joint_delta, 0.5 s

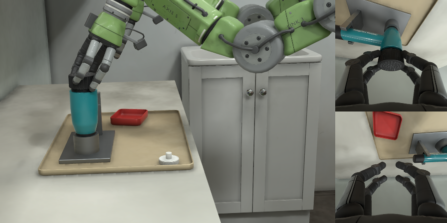R joints 4 -11 67 73 134 130 41, 578 -231 205, 44 -1 -90, 3 100 0, 21, tips 18 -19 146, 18 18 147, -18 18 147, -18 -18 147. L joints -26 17 32 76 117 126 77, 625 16 177, 48 11 -87, -22 98 0, 42, tips 19 29 146, 18 -30 146, -18 -30 146, -18 29 146. Torso joints 708. Base. Camera 492 1083 384, -4 -96 -26, -100 5 -2

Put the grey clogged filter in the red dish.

R500500500500500500500501t500500501i500500500m500500500r500500500 L451696418276246671833485t499473490i500538484m500538483r500462483 B500500500
